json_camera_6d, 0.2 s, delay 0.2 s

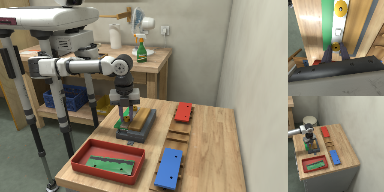R -70 88 819, 3 89 46, 100 -4 2, 25. Base. Camera 522, -2 -89 -46
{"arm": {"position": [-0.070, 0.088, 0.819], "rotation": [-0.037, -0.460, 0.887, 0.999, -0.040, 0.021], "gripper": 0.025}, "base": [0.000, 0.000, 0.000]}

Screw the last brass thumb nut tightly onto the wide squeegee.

{"arm": {"position": [-0.070, 0.092, 0.823], "rotation": [0.822, -0.283, 0.493, 0.568, 0.363, -0.739], "gripper": 0.020}, "base": [0.000, 0.000, 0.000]}
